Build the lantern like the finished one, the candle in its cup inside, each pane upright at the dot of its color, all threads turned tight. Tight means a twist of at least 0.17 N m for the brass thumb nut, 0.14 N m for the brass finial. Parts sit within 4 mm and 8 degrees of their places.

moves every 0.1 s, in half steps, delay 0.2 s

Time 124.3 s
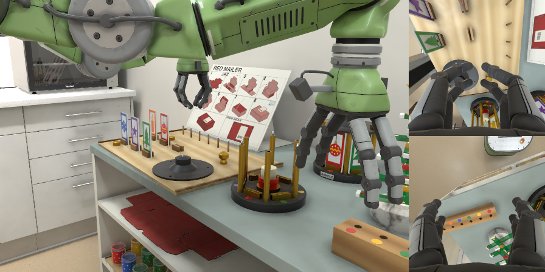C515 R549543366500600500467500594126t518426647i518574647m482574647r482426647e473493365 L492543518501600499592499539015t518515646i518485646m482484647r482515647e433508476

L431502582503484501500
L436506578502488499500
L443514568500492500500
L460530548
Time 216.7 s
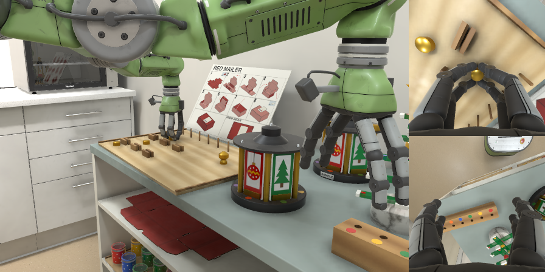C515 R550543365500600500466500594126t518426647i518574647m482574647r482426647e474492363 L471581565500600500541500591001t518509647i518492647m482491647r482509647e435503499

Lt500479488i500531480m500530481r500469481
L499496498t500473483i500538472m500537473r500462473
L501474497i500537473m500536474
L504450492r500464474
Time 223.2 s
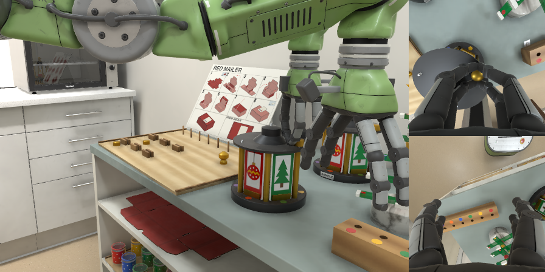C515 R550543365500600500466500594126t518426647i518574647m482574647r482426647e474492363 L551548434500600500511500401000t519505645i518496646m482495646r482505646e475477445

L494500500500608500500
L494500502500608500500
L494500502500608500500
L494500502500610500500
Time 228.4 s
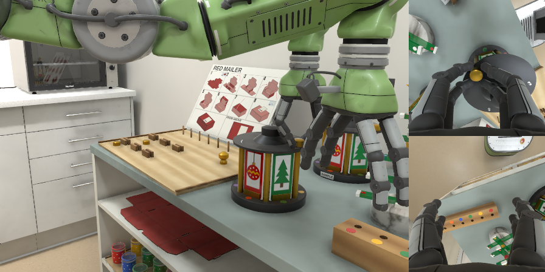C515 R550543365500600500466500594126t518426647i518574647m482574647r482426647e474492363 L551548434500600500400500495012t518514647i518486647m482486647r482514647e474481445

L496498501500396500500
L498498501500396500500
L498498501500396500500
L496498501502396499500
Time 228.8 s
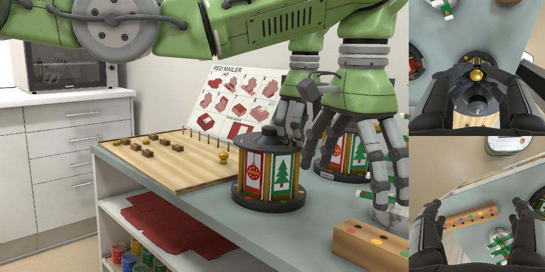C515 R550543365500600500466500594126t518426647i518574647m482574647r482426647e474492363 L551548434499600500433499426012t518514647i518486647m482486647r482514647e475476445

L496498501502396499500
L496500501500402500500
L496498501499440498500
L496498501499478498500
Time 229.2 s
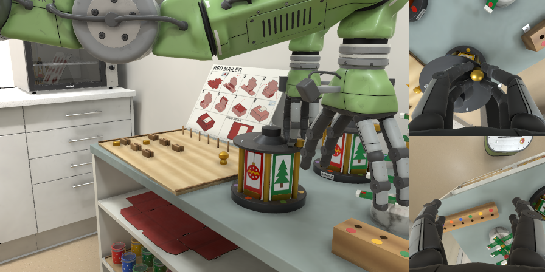C515 R550543365500600500466500594126t518426647i518574647m482574647r482426647e474492363 L551548434499600500505500400012t518514647i518486647m482486647r482514647e475474445

hold
hold
Lt500497500i500503500m500503500r500497500
Lt500495500i500506500m500505500r500495500
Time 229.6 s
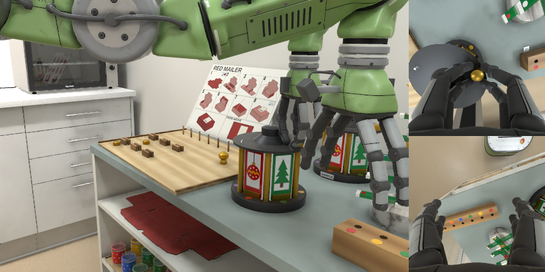C515 R550543365500600500466500594126t518426647i518574647m482574647r482426647e474492363 L551548434500600500532500405012t518514647i518486647m482486647r482514647e475474445

Lt500495500m500505500
Lt500495500i500506500m500506500r500495500
Lt500495500i500506500m500506500r500495500
Lt500500499r500495500
Lt500494497i500509496m500508496r500492497
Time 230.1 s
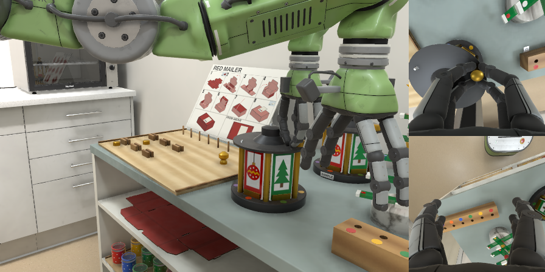C515 R550543365500600500466500594126t518426647i518574647m482574647r482426647e474492363 L551548433500600500532500405002t518509647i518491647m482491647r482509647e475474445

Lt500486493i500519490m500518490r500482491
L496498501500508500500t500484493i500520489m500520489r500481489
L496498501500546500500t500483492i500522487m500522487r500478487
L496498501500586500500t500482491i500526485m500526485r500474485
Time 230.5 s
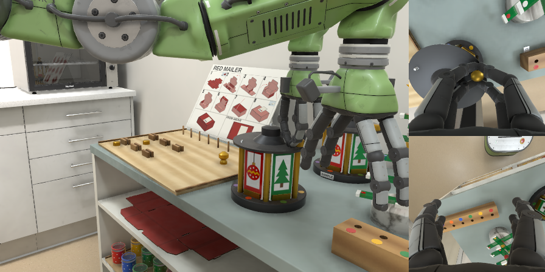C515 R550543365500600500466500594126t518426647i518574647m482574647r482426647e474492363 L551548434500600500532500405000t518507646i518495647m482495646r482506647e475474445

L496498501500606500500t500480489i500529481m500529482r500471482
L494498502500610500500t500478487i500533478m500532479r500468479
L494498502500610500500t500476485i500536475m500534476r500465476
L496498501500610500500t500475484i500537473m500536474r500464474
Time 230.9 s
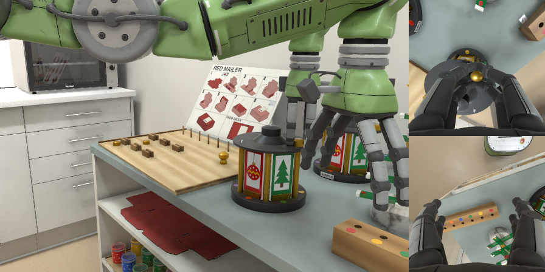C515 R550543365500600500466500594126t518426647i518574647m482574647r482426647e474492363 L551548434500600500469500405000t519505646i518495646m482496646r482506646e475476445

L494496502500610500500
L494496502500610500500
L496498501500610500500
L496498501500610500500
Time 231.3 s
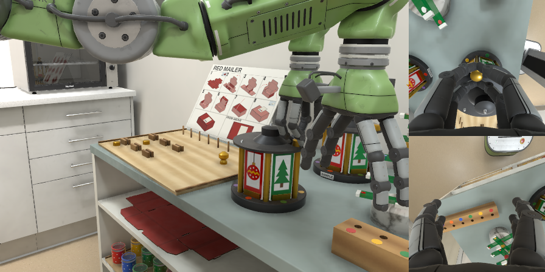C515 R551543365500600500466500594126t518426647i518574647m482574647r482426647e474492363 L551548433500600500409500459000t519504645i518495646m482496646r482505646e474479445

L494496502500610500500
L494498502498608501500
L496498501498610501500
L498498501500610500500
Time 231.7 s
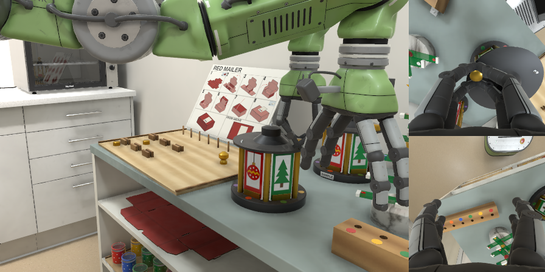C515 R550543365500600500466500594126t518426647i518574647m482574647r482426647e474492363 L551548434500600500408500539000t519504645i518495646m482496646r482505646e474483445

L496498501500610500500
L496498501500610500500
L496498501499608498500
L496498499499610498500
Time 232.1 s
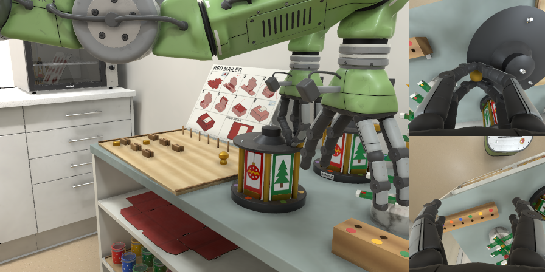C515 R550543365500600500466500594126t518426647i518574647m482574647r482426647e474492363 L551548434500600500466500594000t519504645i518495646m482496646r482505646e474485445

L494498502500610500500
L494498502500610500500
L496498501500610500500
L494498502500610500500
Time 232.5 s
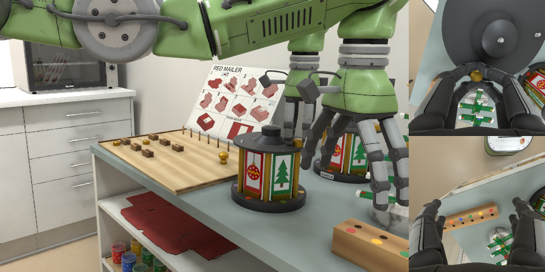C515 R551543365500600500466500594126t518426647i518574647m482574647r482426647e474492363 L551548434500600500546500589000t519504645i518495646m482496646r482506646e474488445

L494498502500610500500
L494498502500610500500m500535474
L496498501500608500500
L497498503499608498500
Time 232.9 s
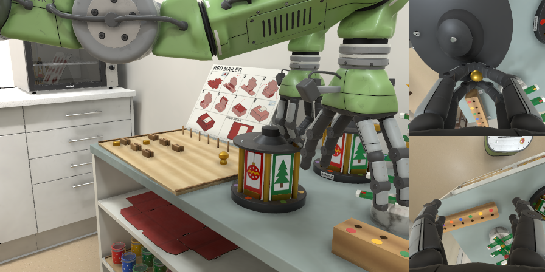C515 R550543365500600500466500594126t518426647i518574647m482574647r482426647e474492363 L551548433500600500593500536000t519504645i518495646m482496646r482506646e474490445

L497496503499610498500
L496498501500602500500
L496498501500564500500
hold
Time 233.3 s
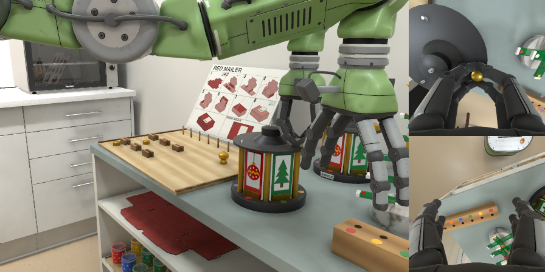C515 R550543365500600500466500594126t518426647i518574647m482574647r482426647e474492363 L551548434500600500585500447000t519504645i518495646m482496646r482506646e475493445

Lt499477486i500534476m500532477r500467477
L496498501500500500500t499482490i500528483m500526484r500473484
hold
L496498501500498500500t500483490i500527483r500474484
L496498501500488500500t500488493i500520488m500518489r500481489
L496498501500472500500t500500498i500504496m500503497r500496497
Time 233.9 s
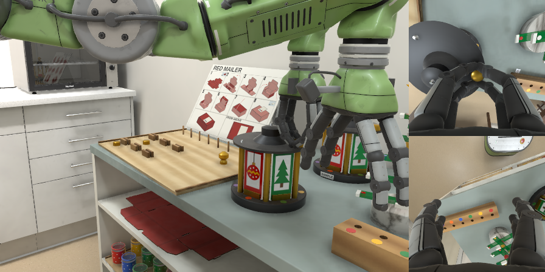C515 R550543365500600500466500594126t518426647i518574647m482574647r482426647e474492363 L551548434500600500574500432000t519504646i518495647m482496646r482506646e475493445

L496498501500440500500t500508501i500492500m500491501r500507500
L498498501500410500500t500508501i500491501m500491501r500508501
L498498501502396499500i500492501
L496498501502392499500
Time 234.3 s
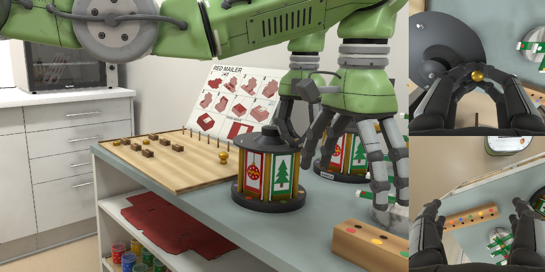C515 R550543365500600500466500594126t518426647i518574647m482574647r482426647e474492363 L551548434499600500588500452000t519508645i518494645m482494646r482507646e475492445

L496498501499392498500
L496498501499392498500
L496498501500394500500
L498498501500394500500
